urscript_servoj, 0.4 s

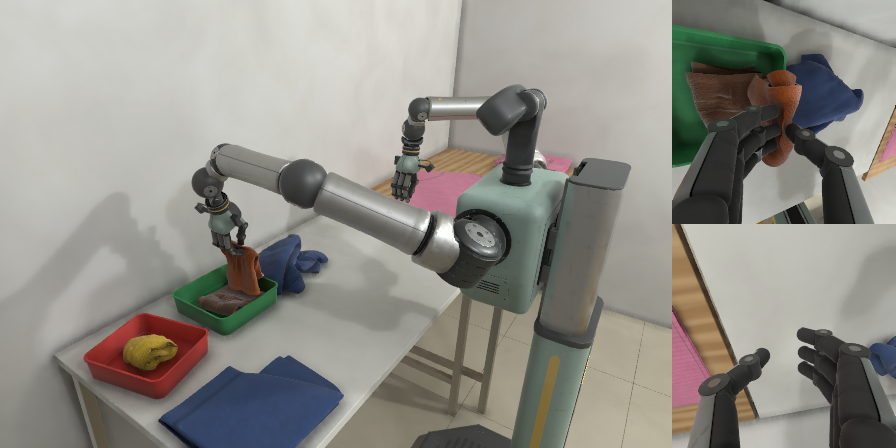R joints 142 54 -132 106 -81 30 50, 491 -345 187, 1 8 -100, 9 99 8, 32, tips 0 -26 145, 23 23 147, 0 24 146, -23 23 147. L joints 117 26 -130 51 -62 55 -144, 713 252 179, 9 -40 -91, -1 -91 41, 4, tips 0 11 145, 23 -15 146, 0 -11 146, -23 -15 146. Torso joints 617. Base. Camera -181 1050 764, 52 -75 -41, -82 -57 0
servoj([2.4822, 0.9427, -2.3052, 1.8585, -1.4133, 0.5319, 0.8680]) # right
rq_move(190) # right
set_thumb([0.000, -0.026, 0.145]) # right
set_index([0.023, 0.023, 0.147]) # right
set_middle([0.000, 0.024, 0.146]) # right
set_ring([-0.023, 0.023, 0.147]) # right
servoj([2.0333, 0.4533, -2.2724, 0.8962, -1.0794, 0.9548, -2.5218]) # left
rq_move(247) # left
set_thumb([0.000, 0.011, 0.145]) # left
set_index([0.023, -0.015, 0.146]) # left
set_middle([0.000, -0.011, 0.146]) # left
set_ring([-0.023, -0.015, 0.146]) # left
set_torso([0.617])
set_base([0.000, 0.000, 0.0000])

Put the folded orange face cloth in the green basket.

rq_move(191) # right
set_thumb([0.000, -0.025, 0.145]) # right
set_index([0.023, 0.024, 0.147]) # right
servoj([1.9703, 0.4870, -2.2833, 0.8450, -1.0224, 1.0183, -2.5561]) # left
rq_move(255) # left
set_thumb([0.000, 0.005, 0.143]) # left
set_index([0.023, -0.014, 0.146]) # left
set_middle([0.000, -0.003, 0.143]) # left
set_ring([-0.023, -0.014, 0.146]) # left
set_base([0.000, 0.000, -0.0003])
